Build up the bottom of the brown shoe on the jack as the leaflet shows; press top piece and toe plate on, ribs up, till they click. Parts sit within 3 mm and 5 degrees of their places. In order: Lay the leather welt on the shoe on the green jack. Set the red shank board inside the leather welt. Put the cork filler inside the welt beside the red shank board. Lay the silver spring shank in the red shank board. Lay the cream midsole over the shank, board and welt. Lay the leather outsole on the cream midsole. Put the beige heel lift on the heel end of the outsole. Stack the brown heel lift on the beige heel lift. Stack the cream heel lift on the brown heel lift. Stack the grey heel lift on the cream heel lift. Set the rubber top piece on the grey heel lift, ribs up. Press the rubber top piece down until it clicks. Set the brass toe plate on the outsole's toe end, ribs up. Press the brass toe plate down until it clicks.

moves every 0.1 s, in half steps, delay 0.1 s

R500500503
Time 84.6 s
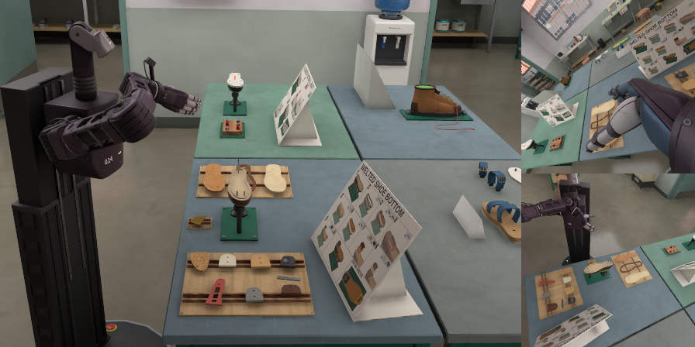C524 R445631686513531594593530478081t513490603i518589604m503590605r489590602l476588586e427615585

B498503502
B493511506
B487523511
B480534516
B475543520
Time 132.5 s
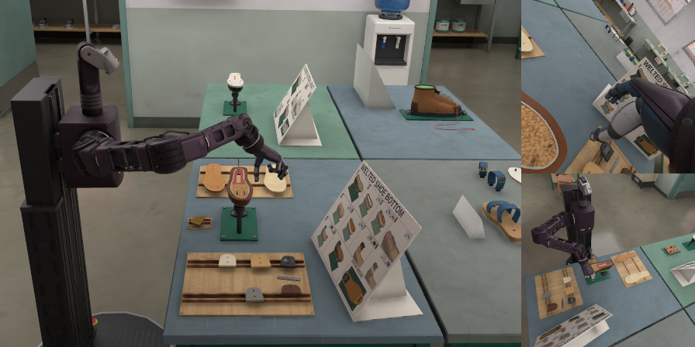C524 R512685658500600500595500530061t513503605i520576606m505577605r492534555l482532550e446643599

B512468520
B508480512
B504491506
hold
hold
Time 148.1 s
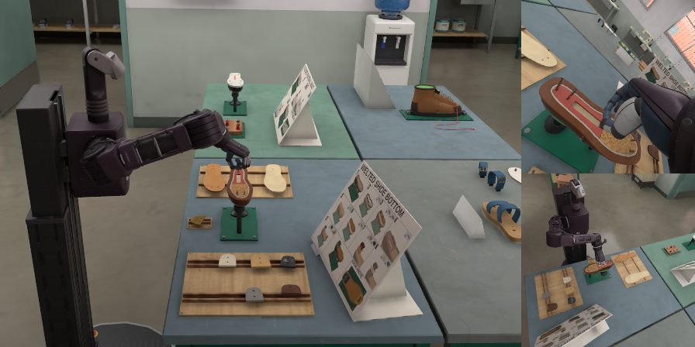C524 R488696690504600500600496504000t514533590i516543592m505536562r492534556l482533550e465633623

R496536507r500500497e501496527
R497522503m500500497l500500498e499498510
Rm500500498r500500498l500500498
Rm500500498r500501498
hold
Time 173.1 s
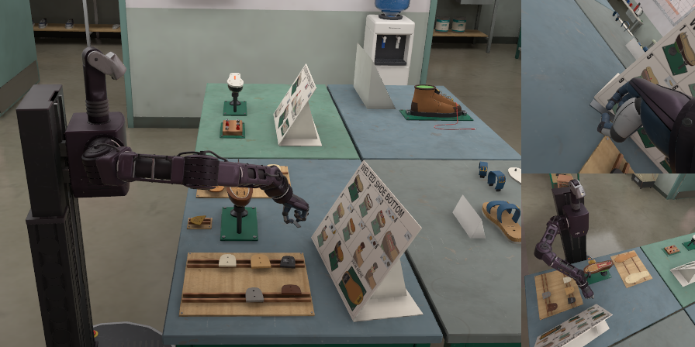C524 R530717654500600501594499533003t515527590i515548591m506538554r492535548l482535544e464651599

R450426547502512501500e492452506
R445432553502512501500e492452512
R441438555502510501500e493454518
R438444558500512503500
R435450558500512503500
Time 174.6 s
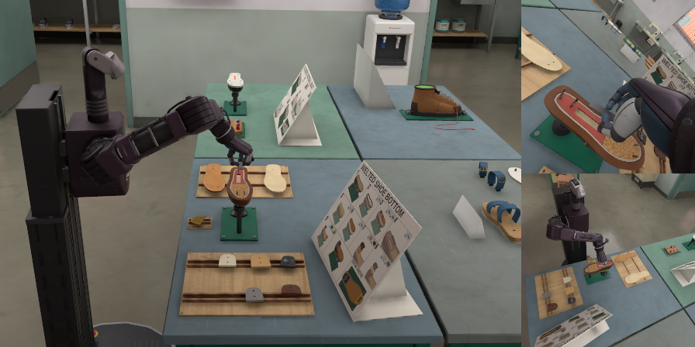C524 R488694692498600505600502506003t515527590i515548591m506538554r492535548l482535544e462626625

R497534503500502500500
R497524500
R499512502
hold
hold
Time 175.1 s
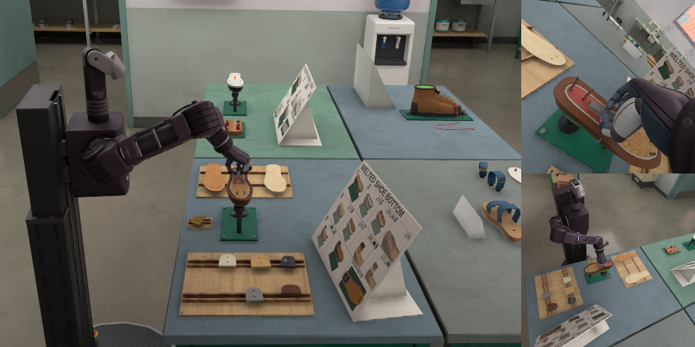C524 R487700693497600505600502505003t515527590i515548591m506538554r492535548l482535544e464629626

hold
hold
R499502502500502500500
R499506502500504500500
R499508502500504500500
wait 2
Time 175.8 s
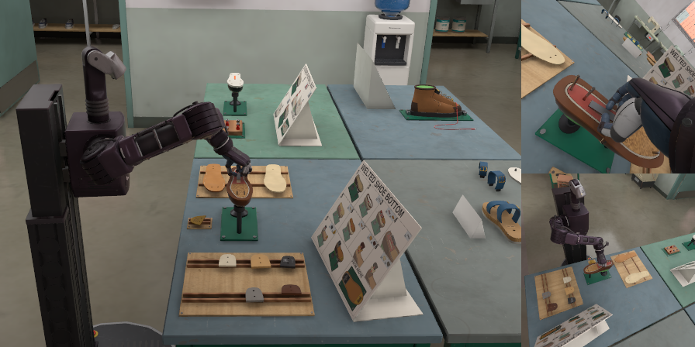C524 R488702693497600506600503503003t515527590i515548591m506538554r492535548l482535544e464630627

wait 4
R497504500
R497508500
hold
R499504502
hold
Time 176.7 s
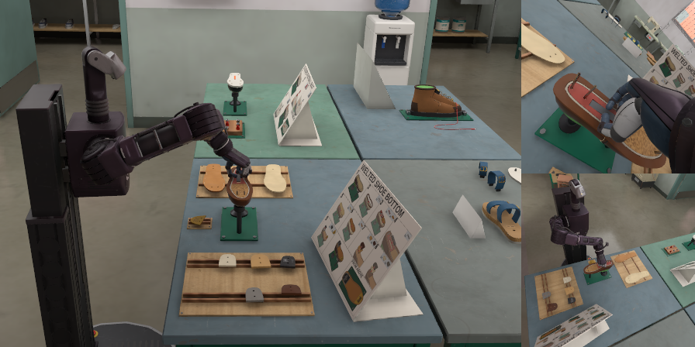C524 R488703693498600506600502503003t515527590i515548591m506538554r492535548l482535544e464631627

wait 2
Rt500502499i500498499
Rt500501500i500500501
Rt500498500i500502500
Rt500495500i499505500
Rt500492501i499509500m500499502r500500502l500500501
R499500502t499493501i498510500m500499505r500498503l500499503
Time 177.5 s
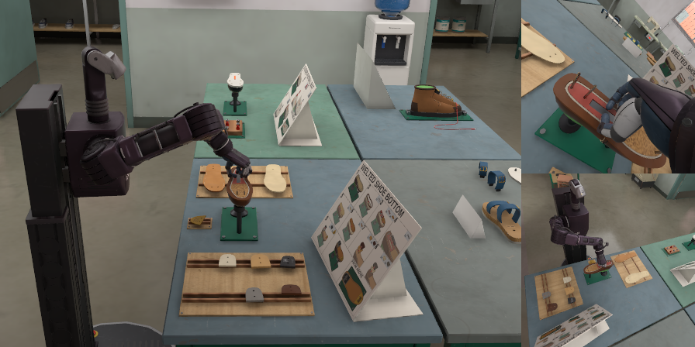C524 R488703693498600506600502503005t515526590i515549591m506538554r492535548l482535544e465631627

Ri499509501m500499506r500499505
Rt499497500i499507501m500500505l501498504
R502496501t499499500i499504501m499500504r500500504l501499504
R499490502t500503499i500497500m500500502r500500502l501499502
R499474502t501505499i501493499m500500498r500501498l500501499
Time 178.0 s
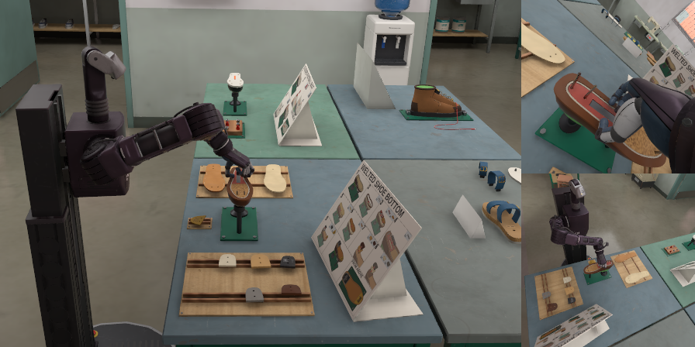C524 R487703693497600506600502503016t514519590i514559591m505536561r492534554l482533549e464631627

R499456502i501494499r500500497l500500498e484472494
R499440502t500500501i500501501m500500501r500500501l500500501e478462492
R497432500t500499501r500500502e470448495
R497436500r500500502e469448500
R497450503r500500501e474462499
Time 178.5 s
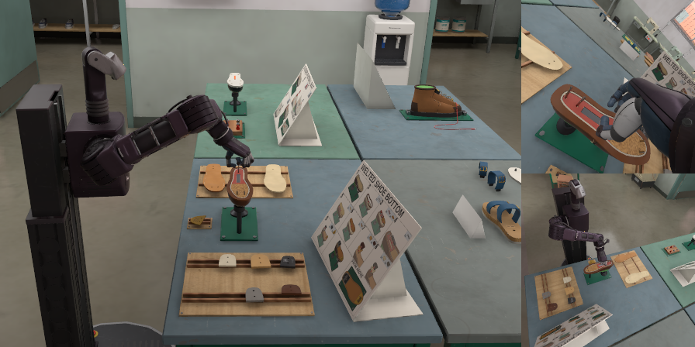C524 R488690692498600506600502503011t514522590i515556591m505536562r492534555l482533550e459620625

R497470503
hold
hold
hold
hold
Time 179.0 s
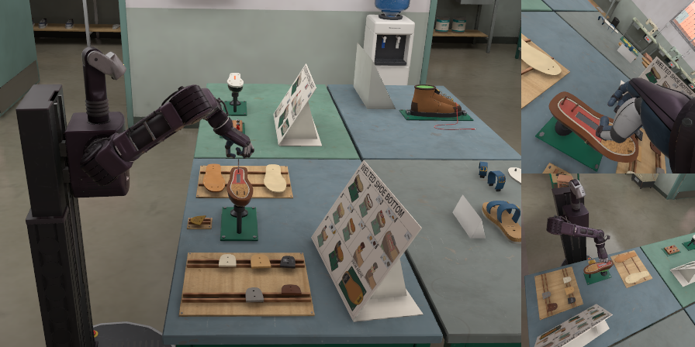C524 R487685693497600506600502503012t514522590i514557592m505536562r492534555l482533550e457618625

R499498502
hold
B499506499
B497517496
B496531493
B494542490
B493552488
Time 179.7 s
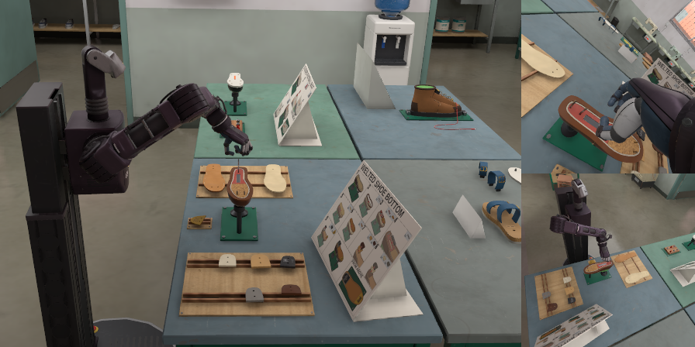C524 R486685699497600506600502502012t514522590i514557592m505536562r492534555l482533550e455618631

R497500503 B492558487
B492563486
B491565486
B491565486
B492562486
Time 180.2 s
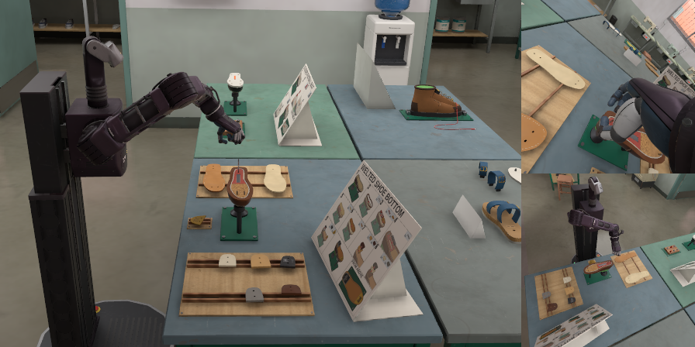C524 R478685728498600506600502496012t514522590i514557592m505536562r492534555l482533550e443618663

B493556487
B494547489
B495537492
B496525494
B498513497
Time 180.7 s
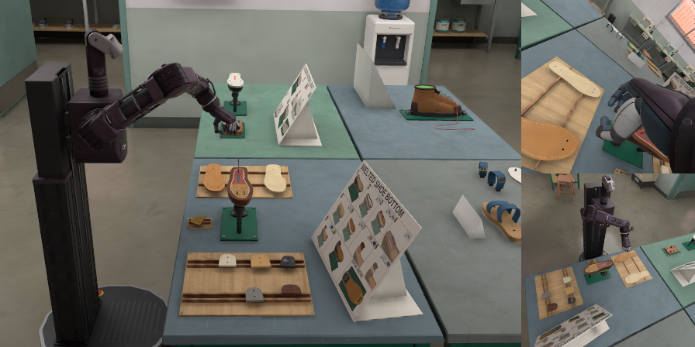C524 R475685746498600506600502493012t514522590i514557592m505536562r492534555l482533550e438618680

hold
hold
hold
hold
hold
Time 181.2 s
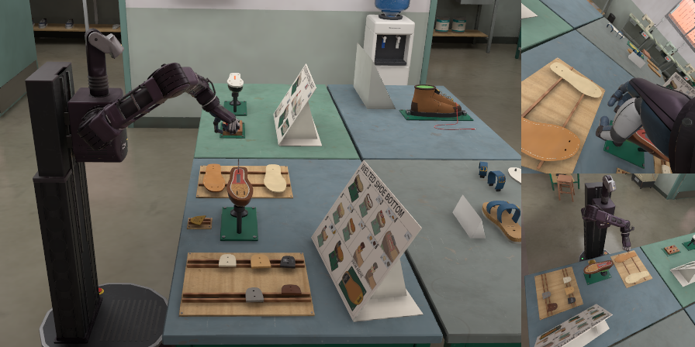C524 R475685747498600506600502492012t514522590i514557592m505536562r492534555l482533550e437618683

hold
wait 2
Rt500499502i500502503m500500502
Rt500493508i500510510m499502513
Rt500482513i502522513m498516532
Rt500475511i503527508m499537539
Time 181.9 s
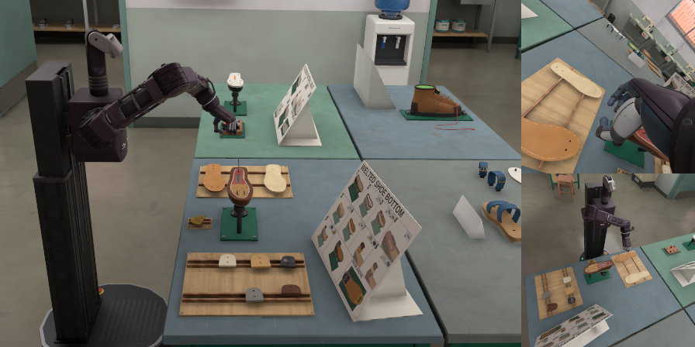C524 R475685747498600506600502492019t514518596i514563599m505537570r492534555l482533550e437618683

Rt500475505i504521503m501545529
Rt499485501i504510500m501534512
Rt498493499i503503500m501517501
Rt499497499i502501500m501511499
hold
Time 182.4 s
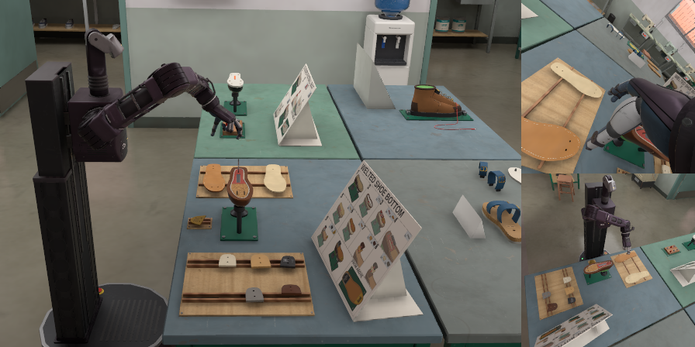C524 R475685747498600506600502492081t514491604i519589604m505583606r492534555l482533550e437618683

Rt500499500
Rm500501500
R506488505500500497500
R515472510501500496500
R531480516503498487500
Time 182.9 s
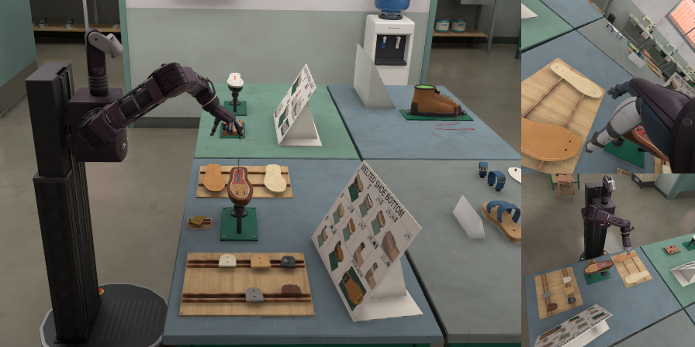C524 R475684747499600506600501492081t513489603i520589604m506590605r492534555l482533550e437618683

R546506523507498477500
R553532524509498468500
R552542525510498464500
R553552527508496465500e537556518
R558562531509494468500e544576519
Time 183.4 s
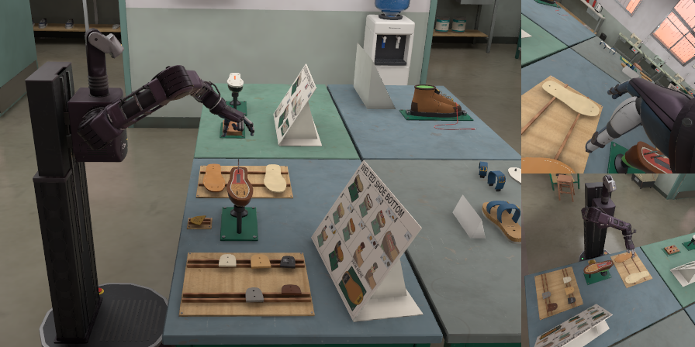C524 R488687753520597512598480494081t513489603i520589604m506589605r492534555l482533550e442625688

R565572531507494477500e544590519
R569578533504492485500e540598521
R571578534497492500500e535604524
R571576531492494512500e526592535
R560568528486494522500e514566551
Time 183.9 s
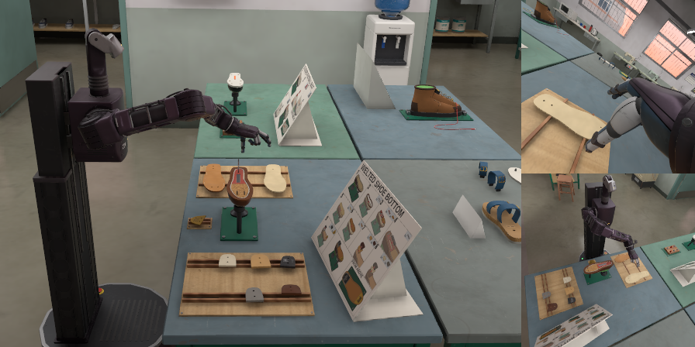C524 R503703760531594516595469498081t513489603i520589604m506589605r492534555l482533550e450643692

R552558525484494528500e507550563
R545552525483496530500e501560567
R543552523484496528500e498576574
R533556517486496522500
R524556512491496516500e487574559
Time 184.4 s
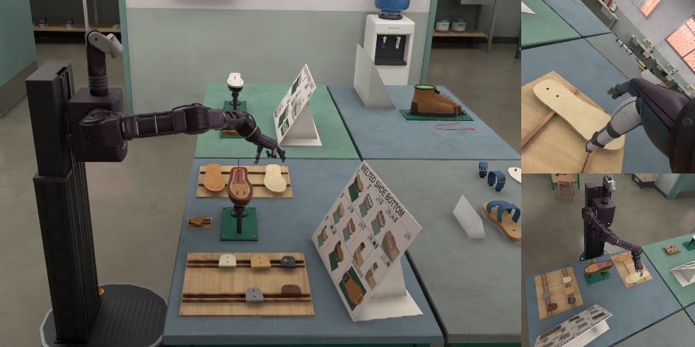C524 R515718765508600504600491504081t513489603i520589604m506589605r492534555l482533550e451659707

R512546508e489558538
R506536502e492540519
R502518501e496520507
hold
R497500500
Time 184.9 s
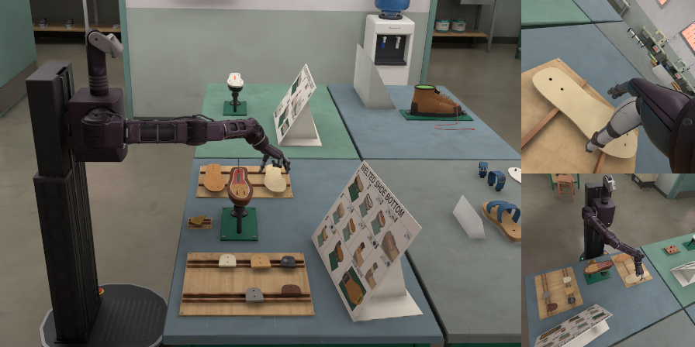C524 R519728767501600500600499507081t513489603i520589604m506589605r492534555l482533550e449671716

hold
hold
hold
hold
R499510502
R499520504
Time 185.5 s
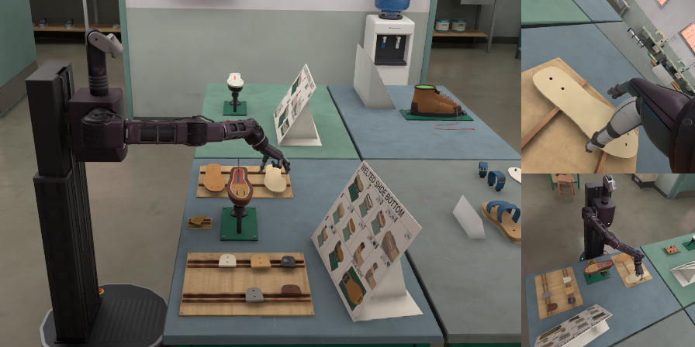C524 R519729767501600500600499506081t513489603i520589604m506589605r492534555l482533550e449672716

R499530504
R497528503e494528513
R499522502498502499500e491526508
R498514499
R497508500
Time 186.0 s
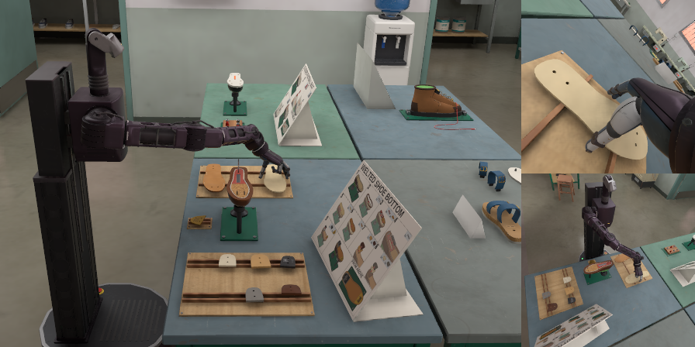C524 R519735767501600500600499506081t513489603i520589604m506589605r492534555l482533550e447677719

hold
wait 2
Rt500505501i500495501m500495500
hold
Rt500506501i500494501m500495500
Rt499506500i500495500m500495500
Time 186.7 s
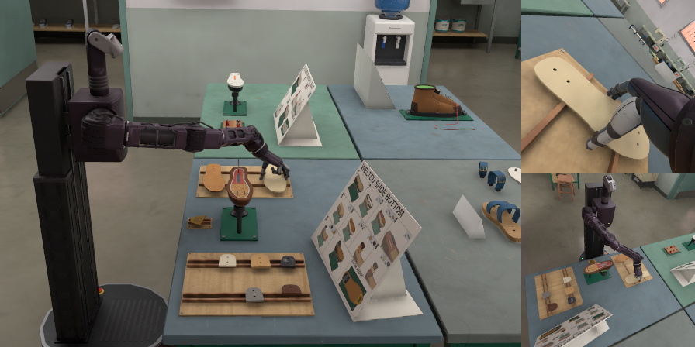C524 R519735767502600500600498505078t513494604i520584605m505585605r492534555l482533550e447678718

Rt500506500i500495500m500495500
Rt500505500i500496500m500495500
Rt500501500i500496500m500499500
Ri500495500
Rt500504500i499500500m500499500
